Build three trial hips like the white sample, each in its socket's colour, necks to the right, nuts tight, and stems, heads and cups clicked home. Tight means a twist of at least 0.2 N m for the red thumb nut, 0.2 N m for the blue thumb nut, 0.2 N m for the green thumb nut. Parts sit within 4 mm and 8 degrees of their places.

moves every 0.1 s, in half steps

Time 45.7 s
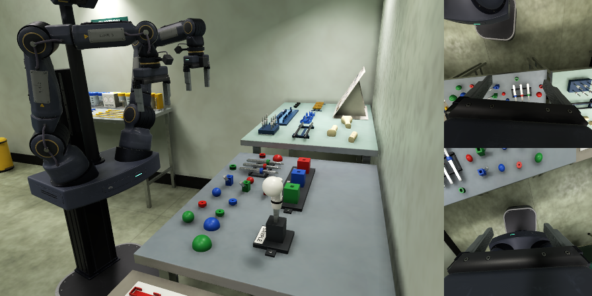C518 R441553504500600500444500417110e364496491 L473547572500600500556500583110e411498619

R498498500 L498498500
R496492500 L496492500
R496478500e500482500 L496478500e500482500
R498464502e500464500 L496462500e500464500
R498456502e500456500 L498456500e500456500
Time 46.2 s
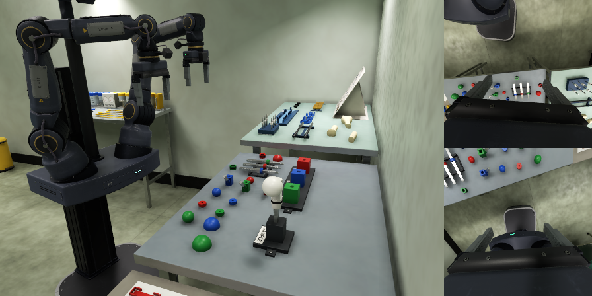C518 R441547505500600500444500417110e364492491 L473541572500600500556500583110e411495619

R498460500e500458500 L498460500e500458500
R498472500e500466500 L498472500e500466500
R496488500
hold
hold
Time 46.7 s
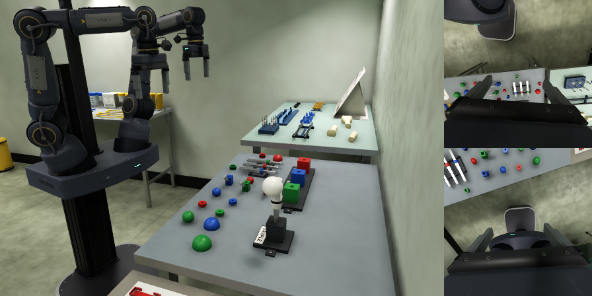C518 R441543504500600500444500417110e364486491 L473537572500600500556500583110e411488619

hold
hold
B501499501
B507495503
B516489507
B526482512
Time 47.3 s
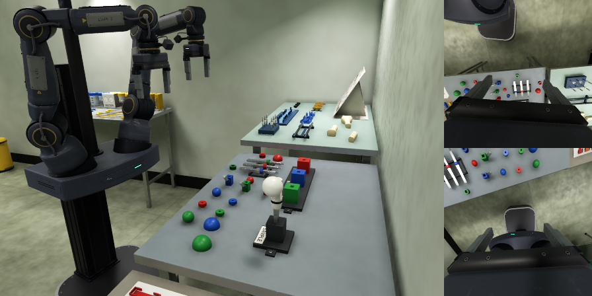C518 R444542501500600500445500416110e366486487 L474537569500600500555500584110e412488616

B535476517
B542471520
B548467523
B552465525
B554463526
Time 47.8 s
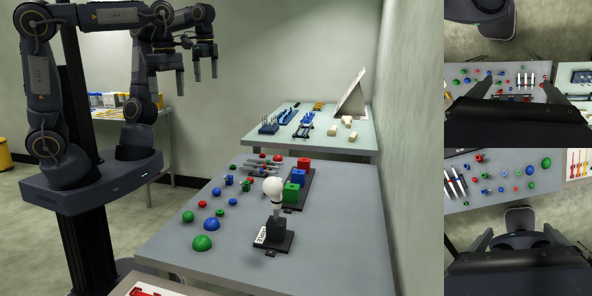C518 R460542480500600500452500412110e382486462 L485537550500600500548500588110e418488593

B554464525
B552465524
B547468522
B540472520
B532478516
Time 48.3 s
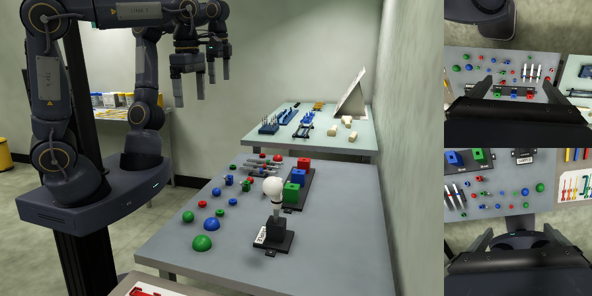C518 R478543460500600500460500408110e403486435 L497537532500600500540500592110e427488569

B523484511
B512491506
hold
hold
hold
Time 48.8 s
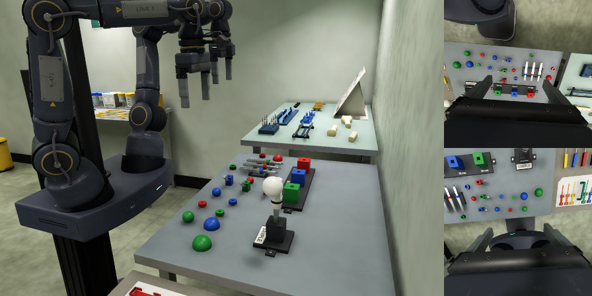C518 R480542458500600500461500408110e408486429 L498537530500600500539500592110e429488563

hold
hold
hold
hold
R489498489 L504510500500500500460
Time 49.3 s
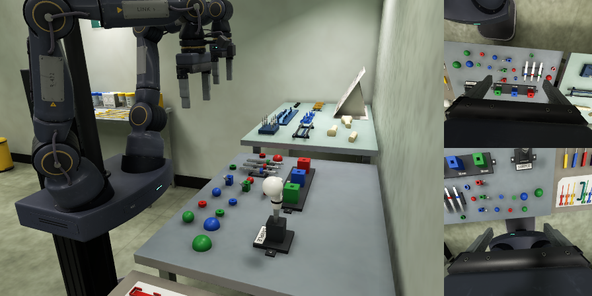C518 R481543457500600500461500408110e408486429 L499537529500600500539500592110e429488563

R478500476 L514526503500500502460
R461500457 L530550506504500506460
R447498441 L543570512505500510500
R434498424 L553588512507500515460
R425498414 L559598515509500517460
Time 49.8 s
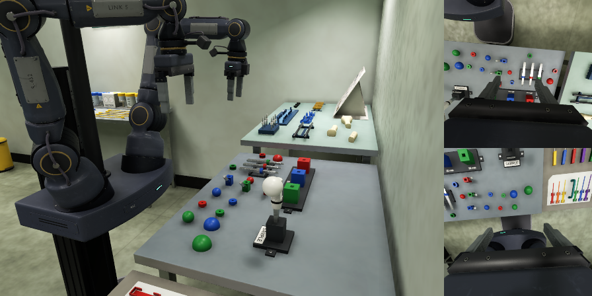C518 R468543442500600500461500408110e395485421 L510555532490599504539500592067e441488559

R421498409 L561602517509500519460
R421500409 L561600517509500519472
R421500411 L561600517509500519500
R419498411 L561600517509500519500
R421498411 L561600517509500519500
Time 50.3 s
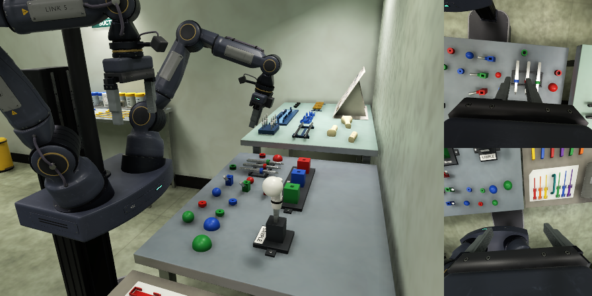C518 R447543418501600500461501408110e371489412 L527583536471595512539500592032e471497550

R419498409 L563602517510500521500
R421498409 L561602517511500519500
R423498413 L559600515509500519500
R434498426e454522498 L551588514507500515500
R449498442e468516497 L539572511505500510500
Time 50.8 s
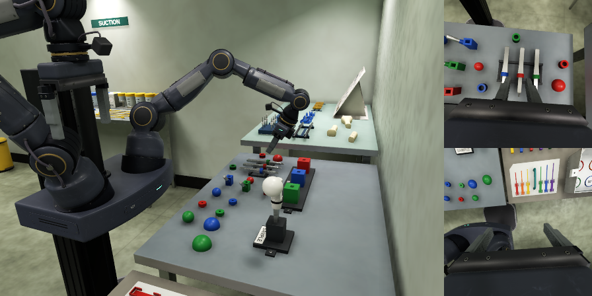C518 R429543396500600500461501408110e353496411 L543609540455587519538500592032e498522542

R463498457 L524550506504500506500
R474498472 L512534503
R487498487 L504514502500500500500
hold
hold
hold
